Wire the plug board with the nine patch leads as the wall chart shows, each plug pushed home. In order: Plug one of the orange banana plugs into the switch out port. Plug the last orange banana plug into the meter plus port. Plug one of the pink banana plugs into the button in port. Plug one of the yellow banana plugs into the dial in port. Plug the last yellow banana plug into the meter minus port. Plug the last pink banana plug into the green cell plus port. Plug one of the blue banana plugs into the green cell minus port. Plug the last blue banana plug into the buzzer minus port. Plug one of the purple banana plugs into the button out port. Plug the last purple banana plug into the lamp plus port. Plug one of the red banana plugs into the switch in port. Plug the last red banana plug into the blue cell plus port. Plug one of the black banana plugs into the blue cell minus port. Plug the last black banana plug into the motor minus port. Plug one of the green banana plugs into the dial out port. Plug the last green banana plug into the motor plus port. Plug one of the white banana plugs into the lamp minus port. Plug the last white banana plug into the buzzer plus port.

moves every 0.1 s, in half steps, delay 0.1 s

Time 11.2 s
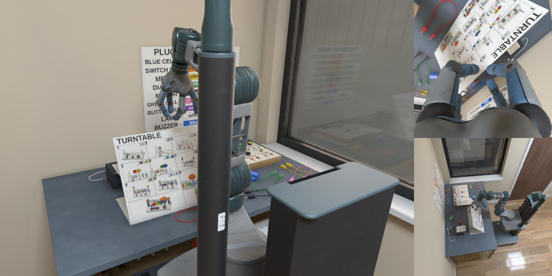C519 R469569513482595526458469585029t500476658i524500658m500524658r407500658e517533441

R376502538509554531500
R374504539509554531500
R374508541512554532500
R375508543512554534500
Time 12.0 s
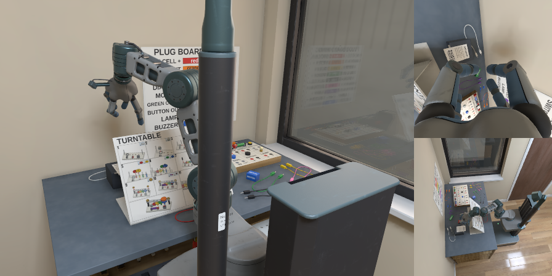C519 R416571530474579556547460579029t500476658i524500658m500524658r407500658e485537452

R382532551522548539500e383560512
R392552554525546540500
R408570557525546540500
R433594556526544537500
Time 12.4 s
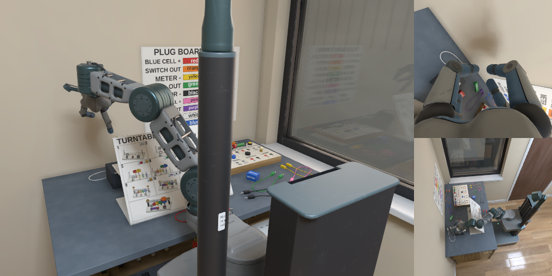C519 R394576539476565572577468555029t500476658i524500658m500524658r407500658e460549454

R454612555525540534500
R476622551527534533500
R489626546526530531500
R494624536522524526500
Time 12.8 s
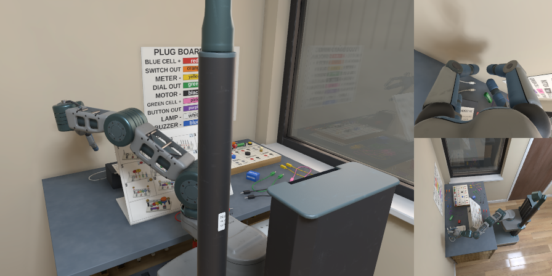C519 R381599552488544589597487520029t500476658i524500658m500524658r407500658e443568456

R497614527518516519500
R501588515
R503560508503502503500
R503530503
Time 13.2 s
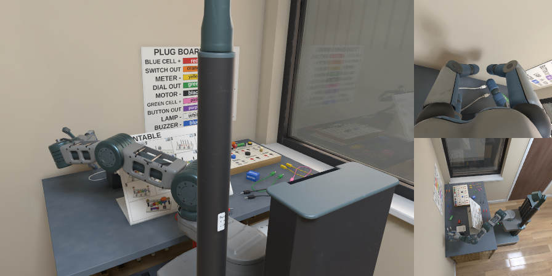C519 R380621557494531595600500507029t500476658i524500658m500524658r407500658e435587458

hold
hold
hold
hold
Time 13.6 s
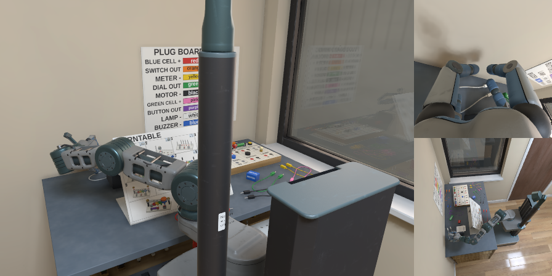C519 R380625558494531595600500506029t500476658i524500658m500524658r407500658e435589458

R500510500
R500520500
R500526500
R501524497
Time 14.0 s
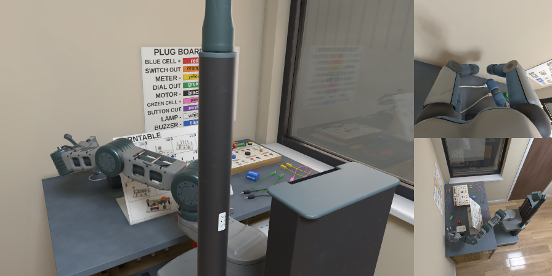C519 R380626558494531595600500506029t500476658i524500658m500524658r407500658e434590458

hold
R500506500
hold
hold
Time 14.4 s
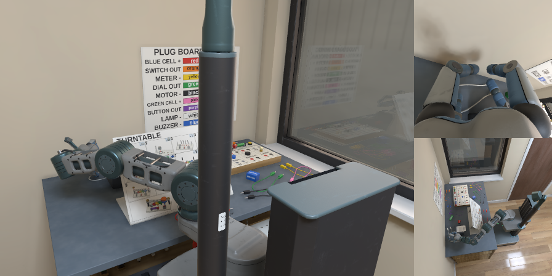C519 R380630557494531595600500506029t500476658i524500658m500524658r409500659e434592458

R491500493500494500500
R481498481500488500500
R467496474498480501500e519474500
R454498468496472499500e529472502
